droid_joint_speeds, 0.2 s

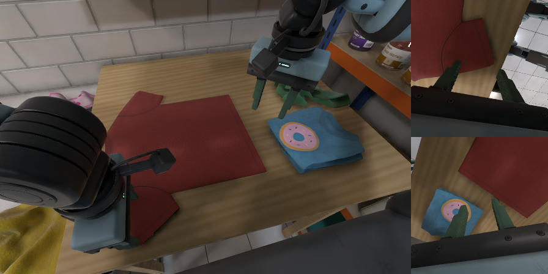R joints 148 49 -100 116 -71 91 -71, 447 -215 980, 1 0 -100, 68 73 0, 45. L joints 134 30 -93 136 99 -84 15, 323 87 900, 1 0 -100, -100 0 -1, 68. Torso joints 340. Base. Head -14 52. Camera 209 -19 1233, 60 -15 -78, -25 -97 0

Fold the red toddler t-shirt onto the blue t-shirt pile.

[-0.07, 0.02, -0.09, 0.26, -0.11, -0.16, 0.90, 0.59, -0.01, 0.00, -0.01, 0.02, -0.03, 0.01, 0.02, 0.45, 0.000, 0.000, 0.000, 0.00, 0.00, 0.00]
